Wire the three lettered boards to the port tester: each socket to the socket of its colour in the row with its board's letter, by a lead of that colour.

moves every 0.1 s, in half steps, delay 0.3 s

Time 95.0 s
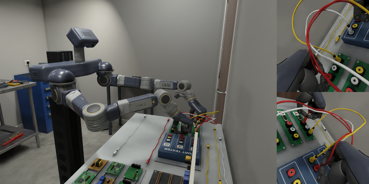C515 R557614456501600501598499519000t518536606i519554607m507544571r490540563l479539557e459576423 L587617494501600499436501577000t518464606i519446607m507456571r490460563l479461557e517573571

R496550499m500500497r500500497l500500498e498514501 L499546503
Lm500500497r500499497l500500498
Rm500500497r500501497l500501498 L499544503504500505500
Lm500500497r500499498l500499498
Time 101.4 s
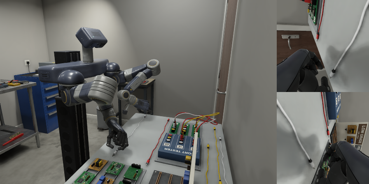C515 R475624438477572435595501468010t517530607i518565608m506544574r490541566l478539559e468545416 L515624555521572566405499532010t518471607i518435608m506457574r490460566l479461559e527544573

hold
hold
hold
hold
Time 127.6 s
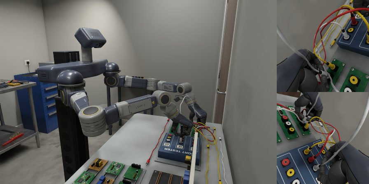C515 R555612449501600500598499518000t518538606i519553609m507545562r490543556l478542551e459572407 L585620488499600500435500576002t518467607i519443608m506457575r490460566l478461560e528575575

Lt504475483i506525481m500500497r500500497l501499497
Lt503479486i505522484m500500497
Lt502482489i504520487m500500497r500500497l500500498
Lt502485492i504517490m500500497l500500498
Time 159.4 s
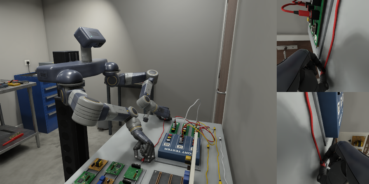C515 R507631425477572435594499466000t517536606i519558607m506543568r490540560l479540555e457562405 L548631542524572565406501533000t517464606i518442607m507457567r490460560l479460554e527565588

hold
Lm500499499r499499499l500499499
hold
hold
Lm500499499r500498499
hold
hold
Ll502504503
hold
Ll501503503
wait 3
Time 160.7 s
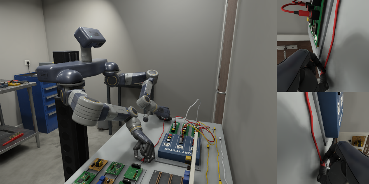C515 R507631425477572435594499466000t517536606i518558607m506543567r491540560l480539555e457562405 L548631542524572565406501533000t517464606i518442607m507455562r490457556l480462553e527565588

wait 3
R499496503 L497496499
R499486504502500499500 L497486497499500503500
R499470504508498497500 L496472495492500503500e496480512
R500458506513498495500 L494458496487502505500e492474524
R498448507523500492500 L494446496477502508500e484472544
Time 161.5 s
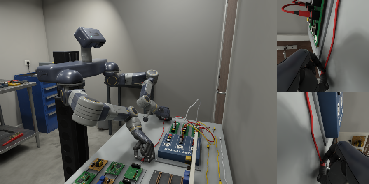C515 R507630425477573435594500466000t517536607i518558608m506543567r491540560l480539555e457562405 L548630541523572565406500533000t517464607i519442607m507455562r490457556l479462554e527564588

R501442508530500489500 L499442496470500512500
R504440511534500488500 L504440492467500514500
R509438518536500487500e442488480 L510438486465502514500
R511438526536498487500 L514438480464502513500
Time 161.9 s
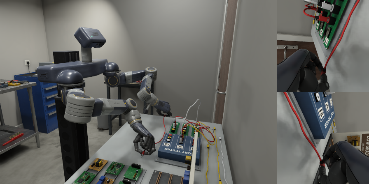C515 R507621427481582445594500467000t517536607i518558608m506543567r491540560l480539555e450558402 L547621540520581555406500534001t519464607i519442607m507455562r490457556l479462554e525559594

R514436533537498489500 L519436476462500513500
R515438537538498489500 L522438471463500515500e486510526
R516440541538500487500 L525442470465502514500e491510516
R518446545536500487500 L525448470464502513500e494518508
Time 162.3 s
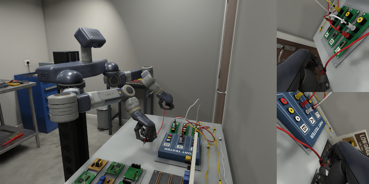C515 R510606434490596472595501468000t517536607i518558608m506543567r491540560l480539555e437556398 L550606534510596528406499535001t519464607i519443607m507455562r490457556l479462554e518559608

R518450547537500489500 L525458470462500513500e496528508
R521456548538500489500 L528470471462500513500e499534504
R520464550538498487500 L529480473464500513500
R520472552536498487500 L529492473464502513500
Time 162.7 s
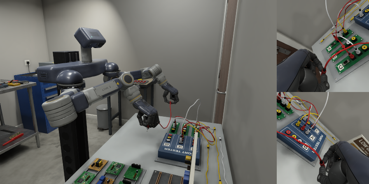C515 R514596443498600497595501469000t517536607i518558608m506543567r491540560l480539555e435559397 L555596527500600504407499536001t519464607i519443607m507455562r490457556l479462554e517561611

R522476552536500487500e514532504 L529498473464502513500
R522482552536500487500 L529508475463500515500
R523486553536498487500 L529514475463500515500
R526494550538498487500 L528518471464502513500
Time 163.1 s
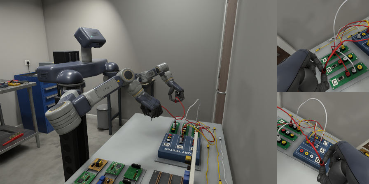C515 R520588455507597524595501470000t517536607i518558608m506543567r491540560l480539555e437565397 L561593520490597477407499537001t519464607i519443607m507455562r490457556l479462554e516569611

R532506544538500487500 L524524466464502513500e494558483
R543528532537500489500 L520534459464500513500
R553550519532500489500e502582523 L515544452466500512500
R559572505526500491500e497582527 L509552452474500509500
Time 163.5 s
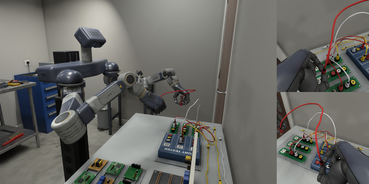C515 R526586467515585550596500471000t517536607i518558608m506543567r491540560l480539555e441575399 L568596513479585452408499538001t519464607i519443607m507455562r490457556l479462554e515582609

R557584493519500493500e495574529 L504558458483500506500
R543584489509500495500e497558527 L503556473491500503500
R526572491e497540520 L504548486
R515554495e496526512 L502534495
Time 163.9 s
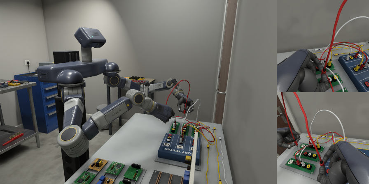C515 R538597471520570568596501471000t517536607i518558608m506543567r491540560l480539555e441592404 L571605502472570435408500539001t519464607i519443607m507455562r490457556l479462554e513595604

R506536498500500500500 L499522498
R499516498 L498510501
R497504499
hold
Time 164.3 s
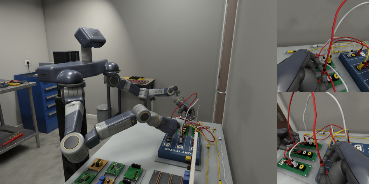C515 R544612469521568570596500472000t517536607i518558608m506543567r491540560l480539555e440602408 L572615499471568433408500539001t519464607i519443607m507455562r490457556l479462554e511602600

hold
hold
hold
hold
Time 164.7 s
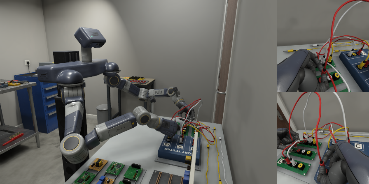C515 R544613469521568570596500472000t517536607i518558608m506543567r491540560l480539555e440603409 L572616499471568433408500539001t519464607i519443607m507455562r490457556l479462554e511603600

hold
hold
L498500501
hold
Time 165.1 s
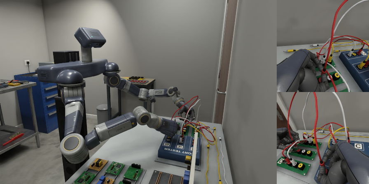C515 R544613469521568570596500472000t517536607i518558608m506543567r491540560l480539555e440603409 L572616499471568433408500539001t519464607i519443607m507455562r490457556l479462554e511603600

hold
hold
hold
R500502500 L496500499500500494500
R501504502499500498500 L495504498500500487500
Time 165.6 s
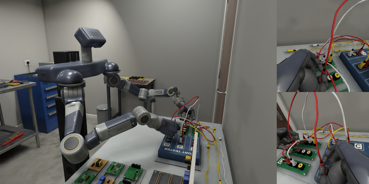C515 R544613469521568570596500472000t517536607i518558608m506543567r491540560l480539555e440603409 L572616499471568433408500539001t519464607i519443607m507455562r490457556l479462554e511603600

R499506503 L497508499
R499508503 L498510501
R498510501 L498510501499500498500
R498512501 L498510501
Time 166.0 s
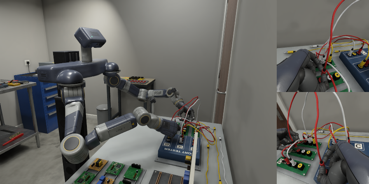C515 R545614469521568570596499472000t517536607i518558608m506543567r491540560l480539555e440603409 L572617498475570433408505539001t519464607i519443607m507455562r490457556l479462554e510604600

R497512499 L498512501
R498512501 L498512501
R498514501 L498516501
R498518501 L498518501
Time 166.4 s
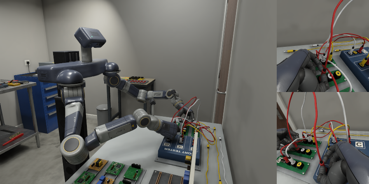C515 R545616469521568570596499472000t517536607i518558608m506543567r491540560l480539555e439604410 L572619498476570433408506539001t519464607i519443607m507455562r490457556l479462554e509606600

L497516499
hold
R499510503499500503500
hold
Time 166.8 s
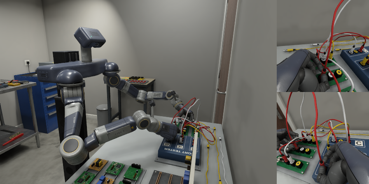C515 R545617469522568570596498471000t518536607i519558607m506543567r491540560l480539555e438606410 L572621499476569432408506539001t519464607i519443607m507455562r490457556l479462554e508607600

hold
hold
R499502503t502520486i504480487l500499500 L498504501t500490493i503513492m500501508r500503507l500499505
R498498501t500508496i501492496l500499500 L498498501t498507499i499492501
R498496501t500499500i500501500l500501500 Lt497508500i498490502l500499504
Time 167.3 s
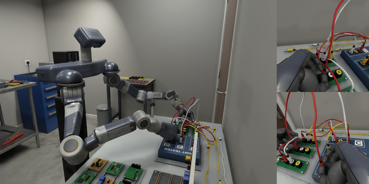C515 R545618469522568570596498471000t519536607i519558607m506543567r491540560l480539555e438606410 L572621498476569432408506539001t519464607i519443607m507455562r490457556l479462554e508607600

Rt500498500i500502500l500501500 L496496501502500499500t497507500i498489502r500500502
R498494501489494500500t500496500i500504500 L496492501509504495500t499502500i499497501m499500504r500500502e513480502
R499490503479488501500t500495500i499504500 L497488499518510490500t500499500i500502500r500500502e523464500
R501486502465482504500i500504500m500500503r500500502l500500502 L499486498529518481500t501498500r500500502e535450492
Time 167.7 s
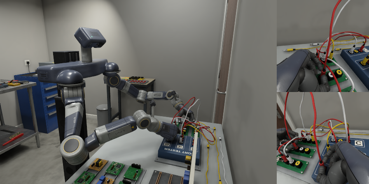C515 R545618469521569569596499471000t518535607i518557608m506543567r491540560l479538555e439605410 L572621498476570433408506539007t518469606i518438607m507456570r490460563l479462559e509607600

R501482502453474504500t499498500i499502500m500500505r500500504l500500503 L499484498538524476500m500500501r500500502e542438487
R501480504444470503500i500501500m500500506r500500504 L499480496545528471500
R499480504442468503500r500500504l500500503e560412496 L496480495549530470500
R499480504444470505500e559414505 L496480495549530470500
